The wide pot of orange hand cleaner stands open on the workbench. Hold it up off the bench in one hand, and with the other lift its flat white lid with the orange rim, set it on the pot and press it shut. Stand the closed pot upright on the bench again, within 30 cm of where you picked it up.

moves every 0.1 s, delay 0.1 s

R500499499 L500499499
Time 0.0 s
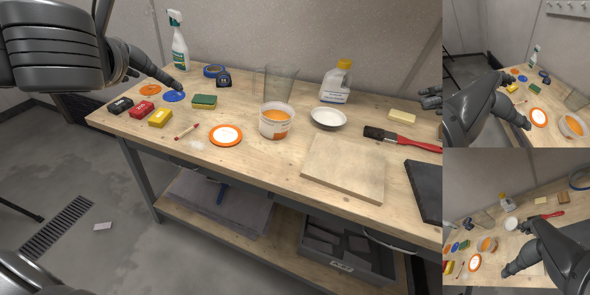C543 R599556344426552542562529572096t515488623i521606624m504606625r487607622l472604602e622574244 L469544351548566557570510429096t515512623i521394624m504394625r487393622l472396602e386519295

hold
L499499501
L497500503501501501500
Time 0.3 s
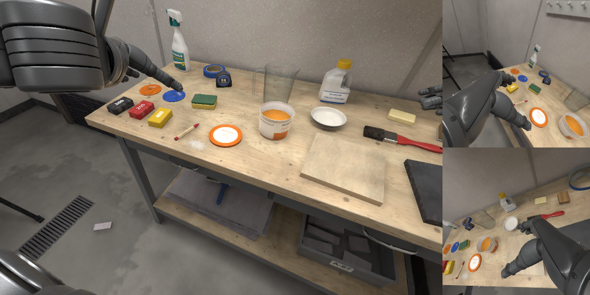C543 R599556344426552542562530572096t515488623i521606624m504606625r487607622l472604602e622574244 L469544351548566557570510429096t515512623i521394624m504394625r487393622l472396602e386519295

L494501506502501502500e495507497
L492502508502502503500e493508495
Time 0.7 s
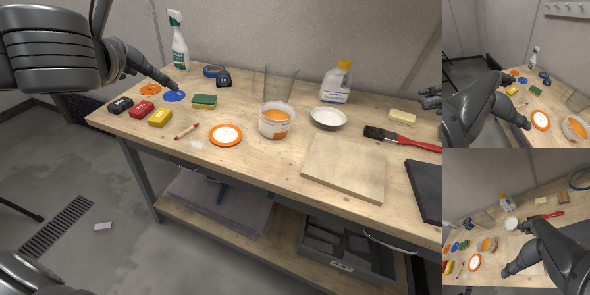C543 R599556343426552542562530572096t515488623i521606624m504606625r487607622l472604602e622574244 L466545354548566557568514428096t515512623i521394624m504394625r487393622l472396602e384522294

L489506514504504506500e491520498
L489508515504505507500e491522498
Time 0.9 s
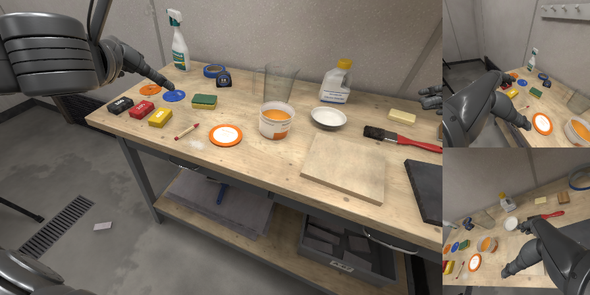C543 R599556343426553542562530572096t515488623i521606624m504606625r487607622l472604602e622574244 L464546357547566558566518427096t515512623i521394624m504394625r487393622l472396602e383525293

L491509515505506508500e491523498
L494512515505507509500e493526501
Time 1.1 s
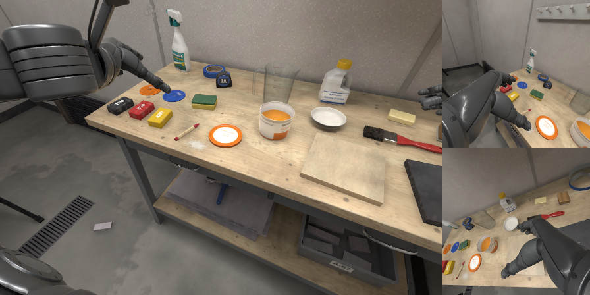C543 R599556344426552542562529572096t515488623i521606624m504606625r487607622l472604602e622574244 L462548361546567558561523425096t515512623i521394624m504394625r487393622l472396602e381530293

L497514515506508510500e495529503
L501517515506509511500e496530505
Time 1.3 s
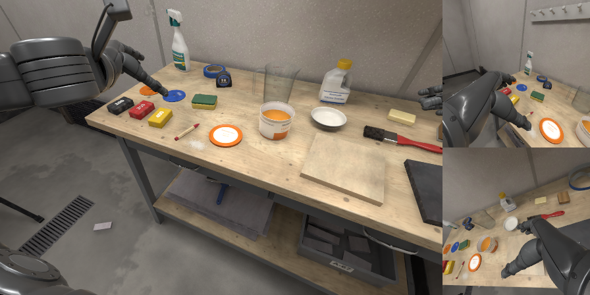C543 R599556344426553542562530572096t515488623i521606624m504606625r487607622l472604602e622574244 L461551364544568558555530422096t515512623i521394624m504394625r487393622l472396602e379535293

L506518513507511512500e500531507
L511518512507512513500e501529509
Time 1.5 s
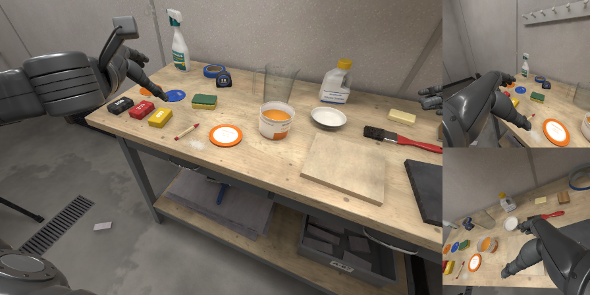C543 R599556344426553542562530572096t515488623i521606624m504606625r487607622l472604602e622574244 L461555367543569558547538420096t515512623i521394624m504394625r487393622l472396602e378541294

L516518510508512514500e504527512
L521518508508513515500e506526514
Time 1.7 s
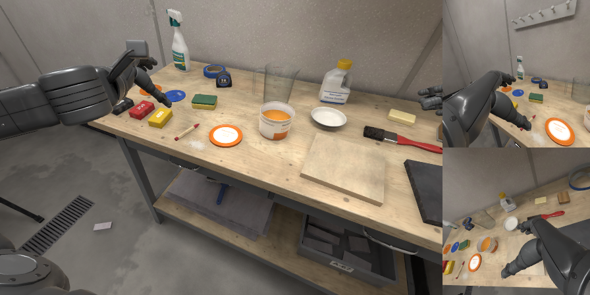C543 R599556344426553542562530572096t515488623i521606624m504606625r487607622l472604602e622574244 L464559370541570558535546419096t515512623i521394624m504394625r487393622l472396602e378548296

L525518505509513515500e507524515
L528515503510513515500e510521516
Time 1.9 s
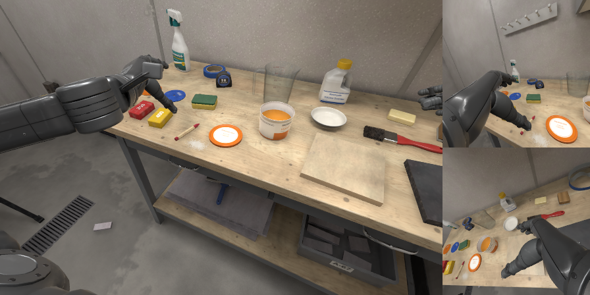C543 R599556344426553542562530572096t515488623i521606624m504606625r487607622l472604602e622574244 L468563371539571558522554419096t515512623i521394624m504394625r487393622l472396602e380553298

L529513501510514515500e511517515
L530512499510513515500e510514515
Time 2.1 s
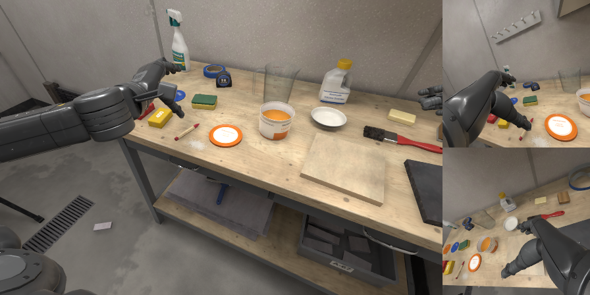C543 R599556344426553542562530572096t515488623i521606624m504606625r487607622l472604602e622574244 L474566372537571560508562422096t515512623i521394624m504394625r487393622l472396602e382558302

L528510497510512513500e510511513
L527507495509511512500e511509513
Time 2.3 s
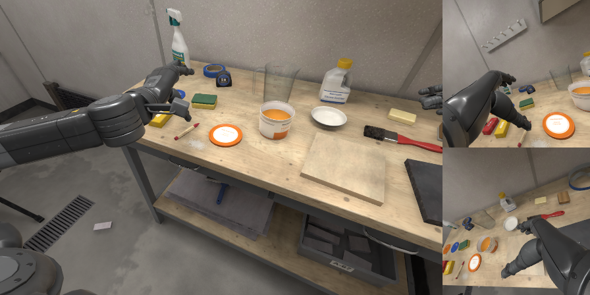C543 R599556343426553542562530572096t515488623i521606624m504606625r487607622l472604602e622574244 L480568372535570562494568427096t515512623i521394624m504394625r487393622l472396602e384561305

L524507495508510510500e510507511
L521505495508508509500e508506510
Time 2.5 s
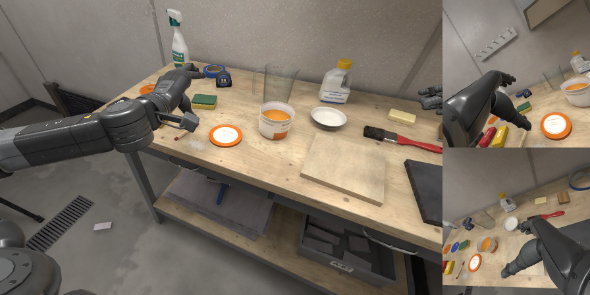C543 R599556344426553542562530572096t515488623i521606624m504606625r487607622l472604602e622574244 L485570371534569564482571432096t515512623i521394624m504394625r487393622l472396602e386563308

L516503495506507507500e507504507
L511501496504505505500e505501505
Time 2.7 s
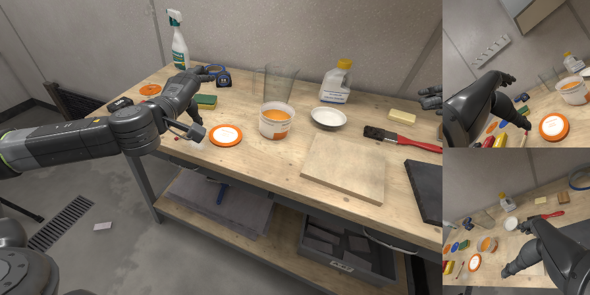C543 R599556343426553542562530572096t515488623i521606624m504606625r487607622l472604602e622574244 L489571371533568566474573437096t515512623i521394624m504394625r487393622l472396602e388564310

L506500497
L502499498501501500500
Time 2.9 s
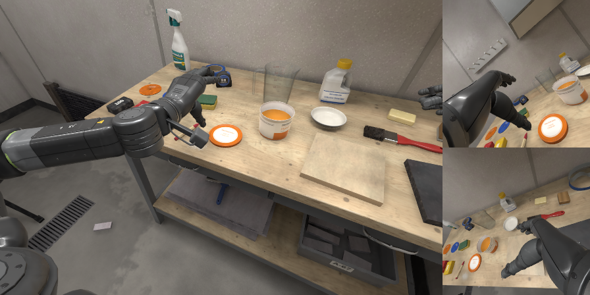C543 R599556343426553542562530572096t515488623i521606624m504606625r487607622l472604602e622574244 L491572370533567566470574440096t515512623i521394624m504394625r487393622l472396602e389565311

hold
L499499499
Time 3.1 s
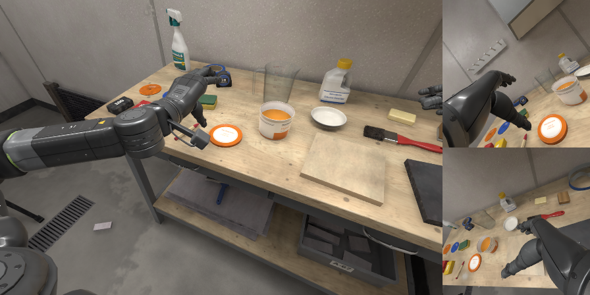C543 R599556343426553542562530572096t515488623i521606624m504606625r487607622l472604602e622574244 L492572370534567566470574440096t515512623i521394624m504394625r487393622l472396602e390565311

hold
R500499499
hold
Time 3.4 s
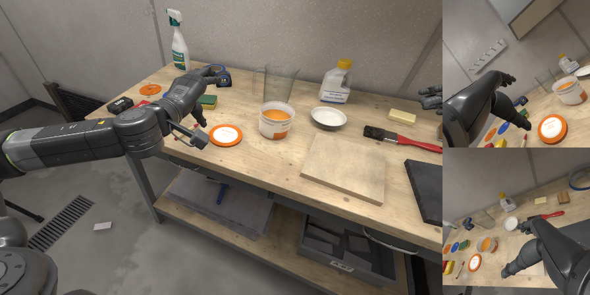C543 R599556344426553542562530572096t515488623i521606624m504606625r487607622l472604602e622574244 L491572370534567566470574440096t515512623i521394624m504394625r487393622l472396602e389565311

hold
L500498498
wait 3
Rt500499499i500502499
Rt500492497i500509496m500505498r500503499
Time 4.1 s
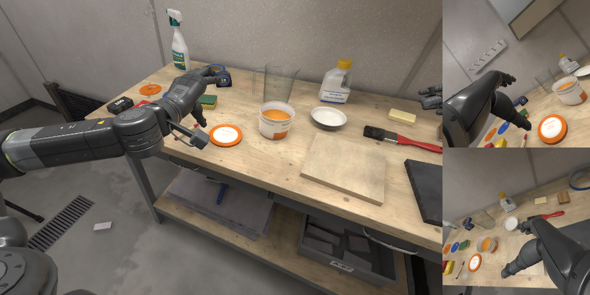C543 R599556344426553542562530572096t515488623i521606624m504606625r487607622l472604602e622574244 L491571370534567566470574440096t515512623i521394624m504394625r487393622l472396602e389564311

Rt498485492i500517490m500512493r500509495l499505497
Rt499480487i500522484m500520486r500516490l499511492
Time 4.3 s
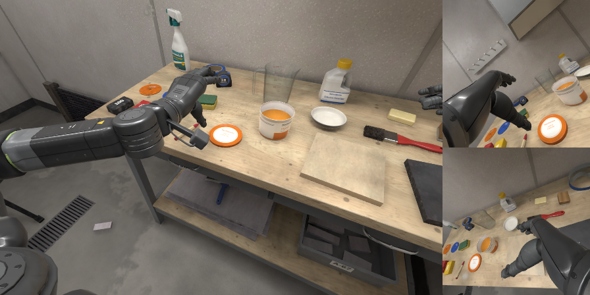C543 R599556344426553542562530572096t515486622i521606624m504607625r487607621l472604602e622574244 L491571370534567566470574440096t515512623i521394624m504394625r487393622l472396602e389564311

Rt500484488i500517487m500515489r500517488l498518484
Rt499490491i500510490m500510491r500511491l499513487
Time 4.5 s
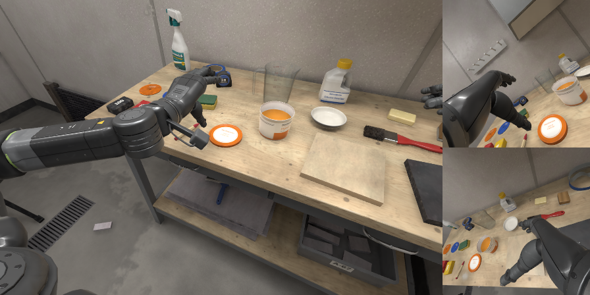C543 R599556344426553542562530572096t514477618i521616620m504614621r487612619l471607601e622574244 L491571370534567566470574440096t515512623i521394624m504394625r487393622l472396602e389564311

Rt501496495m500506495r500507493
Rr500506495l499505495
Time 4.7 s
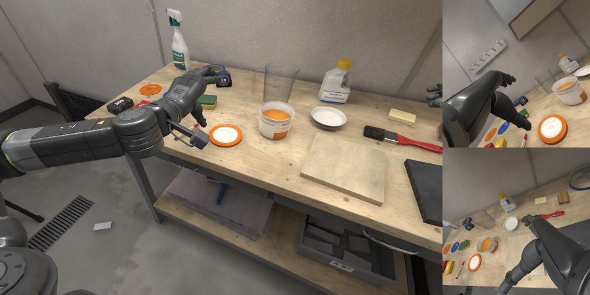C543 R599556344426553542562530572096t514465609i521628609m504626612r487625609l470621589e622574244 L491571370534567566470574440096t515512623i521394624m504394625r487393622l472396602e389564311

Ri500500499
Rm500501499 Lt500501499i500498499
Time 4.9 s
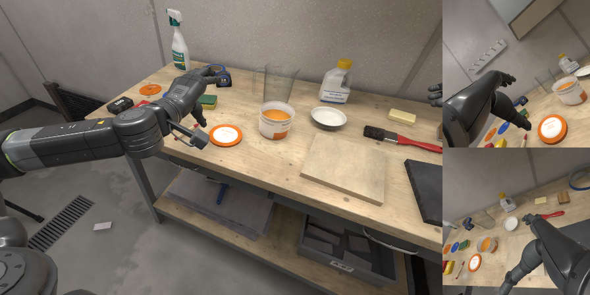C543 R599556344426553542562530572096t515464607i521630607m504629609r487629606l470623586e622574244 L491571370534567566470574440096t515512623i521394624m504394625r487393622l472396602e389564311

Lt500508497i500491496m500495498r500498499
Lt499515492i500484491m500490494r500492495l499495497
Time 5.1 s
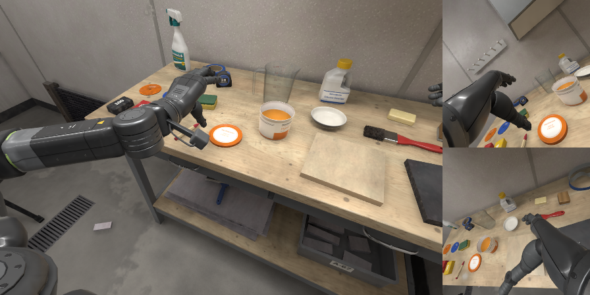C543 R599556344426553542562530572096t515464606i521630607m504630609r487631605l469625583e622574244 L491571370534567566470574440096t515512623i521394624m504394625r487393622l472396602e389564311

Lt501520487i500479485m500481487r500485490l499489492
Lt501517487i500483488m500481486r500483488l498482484
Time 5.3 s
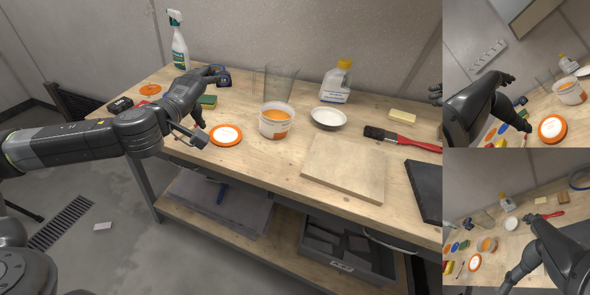C543 R599556344426553542562530572096t515464606i521630607m504630608r487631605l469625583e622574244 L491571370534567566470574440096t515519620i521388622m504389623r487391620l472395602e389564311

Lt499510491i500490490m500487490l499487487
Lt499506494i500495494m500494494r500492494
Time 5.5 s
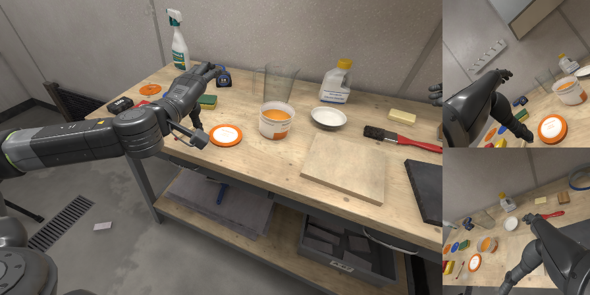C543 R599556344426553542562530572096t515464606i521630607m504630608r487631605l469625583e622574244 L491571370534567566470574440096t516528614i521378615m504379616r487382615l471388597e389564311

Lr500494495l499496495
Lm500499499l500498497
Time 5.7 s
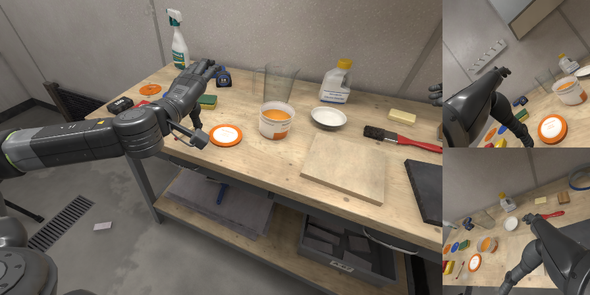C543 R599556344426553542562530572096t515464606i521630607m504630608r487631605l469625583e622574244 L491571370534567566470574440096t515536608i521372609m504371610r487374609l470379588e389564311

R497501502501500499500 L500500498l500499499
R493504506502500499500 L500502498l500499500
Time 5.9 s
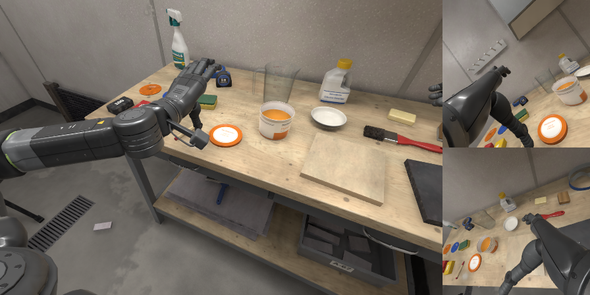C543 R599556344426553542562530572096t515464606i521630607m504630608r487631605l469625583e622574244 L491571370534567566470574440096t515536607i521371607m504370608r487370605l470376584e389564311

R485511514503499497500 L500506499l500499499
R478517523505498495500 L500510500l500499499
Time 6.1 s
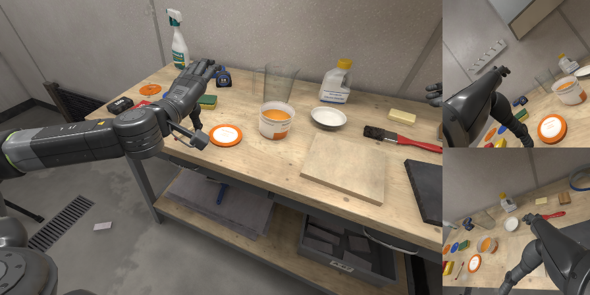C543 R598557345427553543563528573096t515464606i521630607m504630608r487631605l469625583e621575244 L491572370534567566470574440096t515536607i521370607m504370608r487369605l470376584e389565311

R472522529506498494500 L501513502
R470525531507499494500 L502513503
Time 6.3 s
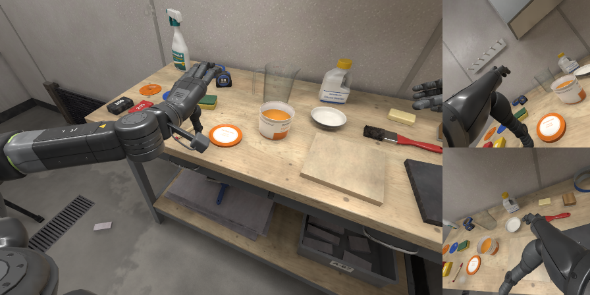C543 R593560350428554543562524575096t515464606i521630607m504630608r487631605l469625583e619577247 L491574370534567566470574440096t515536607i521370607m504370608r487369604l470377585e389565311

R469526531507499494500 L502513504
R469527531508498494500 L503513504
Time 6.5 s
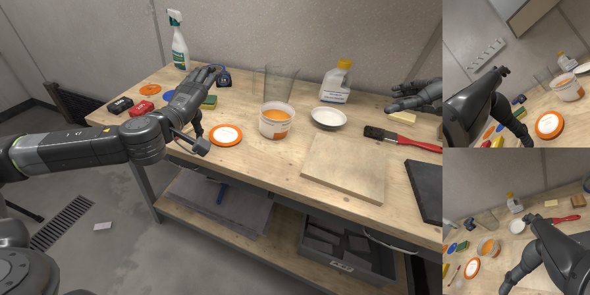C543 R587566356430555545562517576096t515464606i521630607m504630608r487631605l469625583e616579250 L492577371534567566470574440096t515536607i521370607m504370608r487369604l469375583e390567311

R470526530508498493500 L503513504
R471529529507499493500e476518517 L503512505
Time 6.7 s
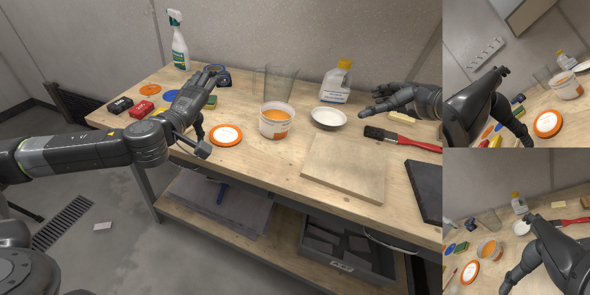C543 R583570362431556546562512577096t515464606i521630607m504630608r487631605l469625583e612582254 L492579371534567566470574440096t515536607i521370607m504370608r487369604l469375583e390568311

R471529527507499494500 L504512505
R472530525507499494500 L504511505
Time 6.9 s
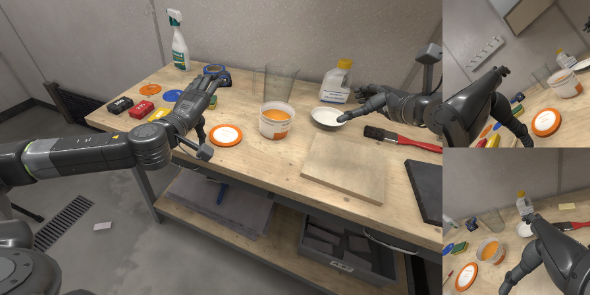C543 R575578370434557549561503579096t515464606i521630607m504630608r487631605l469625583e607586258 L493583373534567566470574440096t515536607i521370607m504370608r487369604l469375583e391569311

R478526519506499495500 L503509503
R486519512504499497500 L502506502
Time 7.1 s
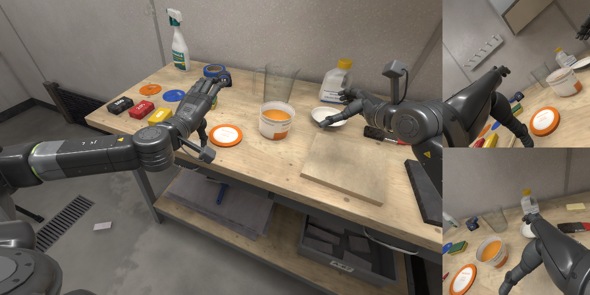C543 R569584376436557551560497580096t515464606i521630607m504630608r487631605l469625583e603589260 L494586374534567566470574440096t515536607i521370607m504370608r487369604l469375583e392571312

R494510505503500498500
R498503501 L501499499
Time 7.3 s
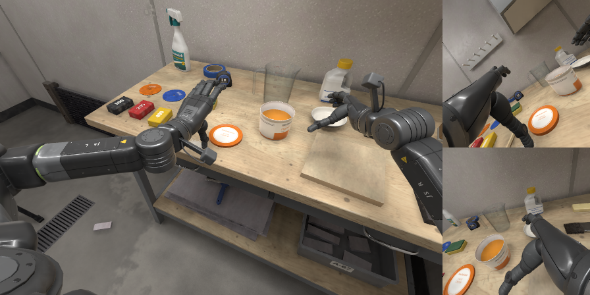C543 R566588378437558552559494580096t515464606i521630607m504630608r487631605l469625583e600591262 L494587375534567566470574440096t515536607i521370607m504370608r487369604l469375583e393572312

hold
hold
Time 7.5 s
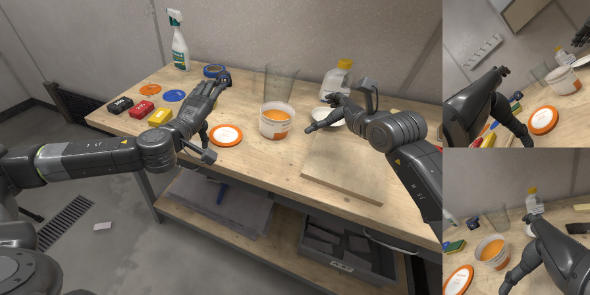C543 R565590379437558553559491580096t515464606i521630607m504630608r487631605l469625583e599592262 L494588375534567566470574440096t515536607i521370607m504370608r487369604l469375583e393572312

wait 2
R501498498
R501497497
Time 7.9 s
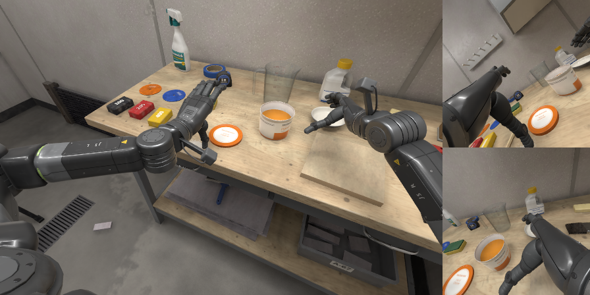C543 R565590379437558553559491580096t515464606i521630607m504630608r487631605l469625583e599592262 L494588375534567566470574440096t515536607i521370607m504370608r487369604l469375583e393572312

hold
hold
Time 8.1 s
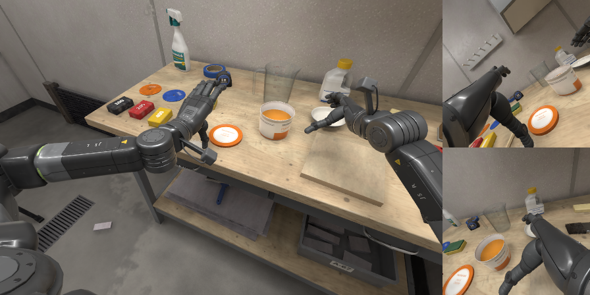C543 R565590379437557553559491580096t515464606i521630607m504630608r487631605l469625583e599592262 L494588375534567566470574440096t515536607i521370607m504370608r487369604l469375583e393572312

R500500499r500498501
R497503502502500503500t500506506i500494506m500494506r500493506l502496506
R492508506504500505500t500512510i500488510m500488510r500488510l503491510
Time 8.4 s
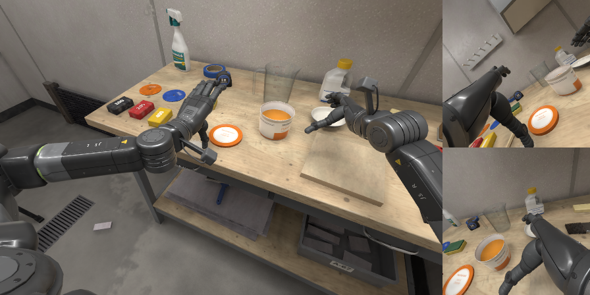C543 R565589379437557553559491580096t515464606i521630607m504630608r487631605l469625583e599592262 L494588375534567566470574440096t515536607i521370607m504370608r487369604l469375583e393572312

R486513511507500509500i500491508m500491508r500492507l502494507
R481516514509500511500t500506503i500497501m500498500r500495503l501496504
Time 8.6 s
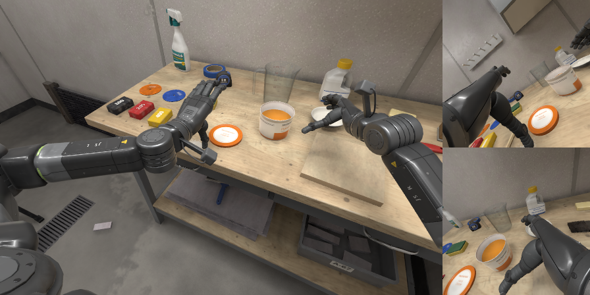C543 R564591381435554554560491580096t515469612i521624612m504625613r487625610l471621588e598594262 L494588375534567566470574440096t515536607i521370607m504370608r487369604l469375583e393572312

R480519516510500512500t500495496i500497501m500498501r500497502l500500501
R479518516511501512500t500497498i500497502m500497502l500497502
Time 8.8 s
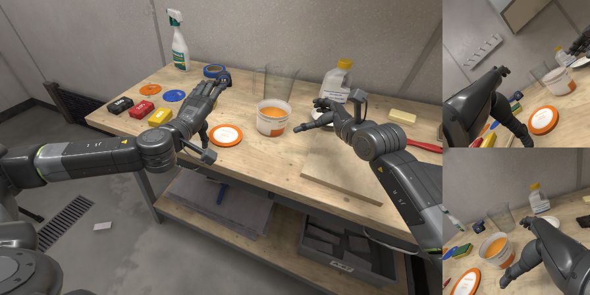C543 R561594383432548556560491580096t515475616i521620616m504621617r487621613l472618592e594597263 L494588375534567566470574440096t515536607i521370607m504370608r487369604l469375583e393572312

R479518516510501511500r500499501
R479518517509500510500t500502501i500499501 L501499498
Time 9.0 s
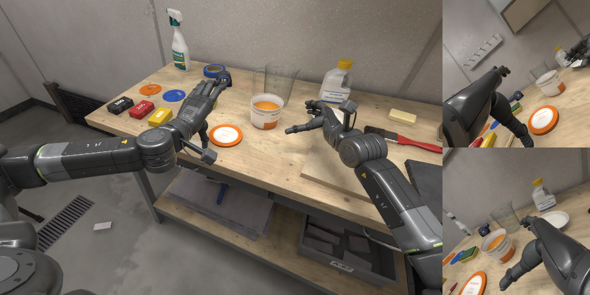C543 R555598388428535560561490579096t515471613i521618616m504620617r487619615l472616593e588600264 L494588375534567566470574440096t515536607i521370607m504370608r487369604l469375583e393572312

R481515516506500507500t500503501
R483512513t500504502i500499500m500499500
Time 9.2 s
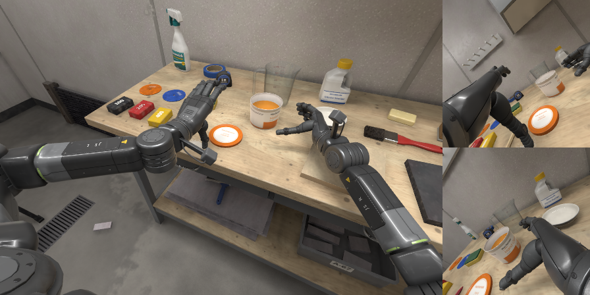C543 R550602392426526562561490578096t515473614i521617617m504618618r487619615l472612596e584601266 L494588375534567566470574440096t515536607i521370607m504370608r487369604l469375583e393572312

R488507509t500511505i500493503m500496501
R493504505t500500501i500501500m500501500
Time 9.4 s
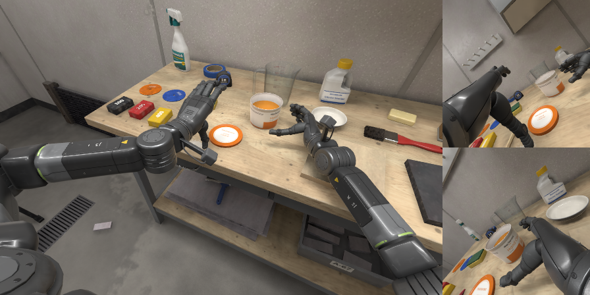C543 R546604395425522562562490578096t515476615i521617617m504618618r487619615l472612597e580600269 L494588375534567566470574440096t515536607i521370607m504370608r487369604l469375583e393572312

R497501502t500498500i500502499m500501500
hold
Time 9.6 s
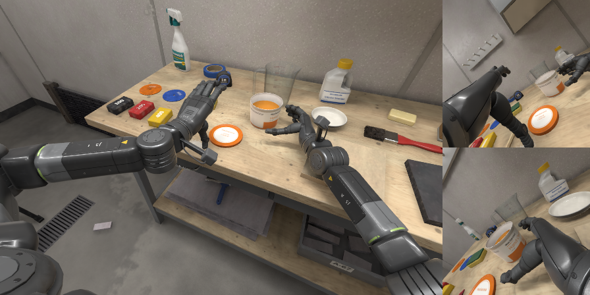C543 R545606396425522563562490578096t515481618i521614619m504616619r487619615l472612597e579599270 L495588375534567566470574440096t515536607i521370607m504370608r487369604l469375583e393572312

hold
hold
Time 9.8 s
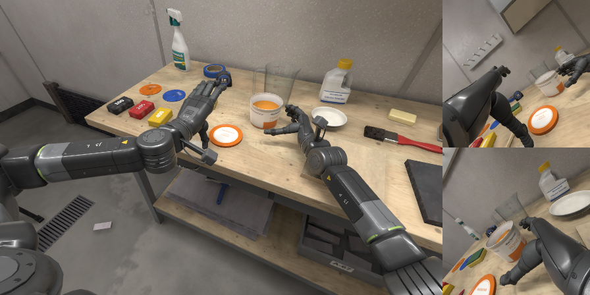C543 R544606397425522563562490578096t515477617i521617617m504618619r487619615l472612597e578599270 L495588375534567566470574440096t515536607i521370607m504370608r487369604l469375583e393572312

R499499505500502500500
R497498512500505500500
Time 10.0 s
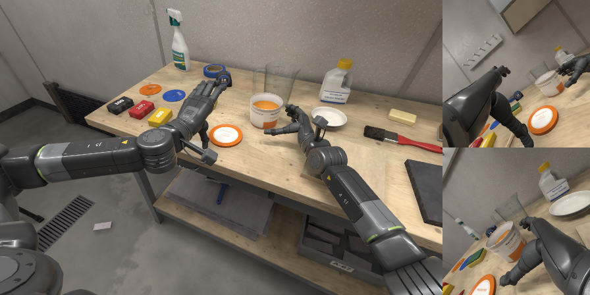C543 R544606397425522563562490578096t515476617i521617617m504618619r487619615l472612597e578599271 L495588375534567566470574440096t515536607i521370607m504370608r487369604l469375583e393572312

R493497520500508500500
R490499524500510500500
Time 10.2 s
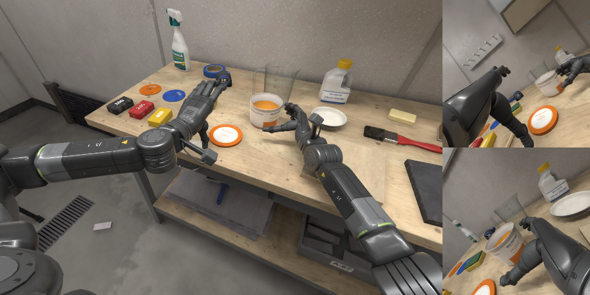C543 R544606399427522565564490576096t515476617i521617617m504618619r487619615l472612597e574599272 L494588375534567566470574440096t515536607i521370607m504370608r487369604l469375583e393572312

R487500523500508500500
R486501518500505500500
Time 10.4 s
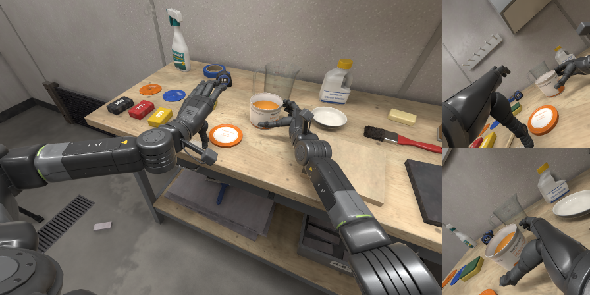C543 R541606406433522571570490570096t515476617i521617617m504618619r487619615l472612597e565597276 L494588375534567566470574440096t515536607i521370607m504370608r487369604l469375583e393572312

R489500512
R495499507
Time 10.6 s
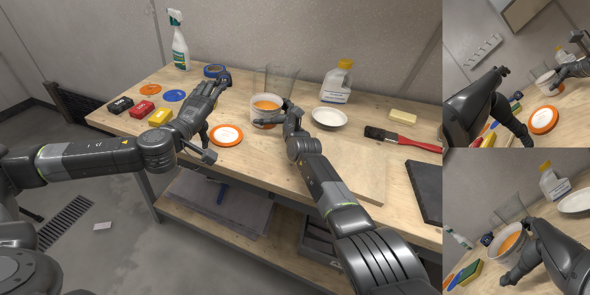C543 R539606410434522572572490569096t515476617i521617617m504618619r487619615l472612597e559591280 L495588375534567566470574440096t515536607i521370607m504370608r487369604l469375583e394572312

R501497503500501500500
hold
